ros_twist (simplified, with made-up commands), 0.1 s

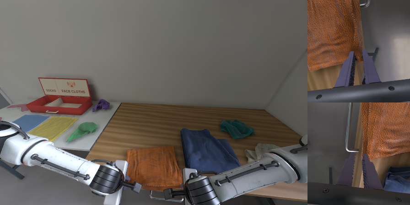R 352 -110 802, 31 0 -95, 95 -1 31, 18. L 359 156 801, 31 0 -95, -95 0 -31, 18. Base. Head 5 32. Camera 159 8 1386, 84 8 -53, 9 -100 0

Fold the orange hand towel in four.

right_twist: {linear: {x: 0.016, y: 0.012, z: 0.060}, angular: {x: 0.07, y: 0.24, z: -0.35}}
right_gripper: {position: 0.029}
left_twist: {linear: {x: 0.000, y: 0.000, z: 0.000}, angular: {x: 0.00, y: 0.00, z: 0.00}}
left_gripper: {position: 0.018}
cmd_vel: {linear: {x: 0.000, y: 0.000}, angular: {z: 0.00}}
head: {pan: 0.00, tilt: 0.00}
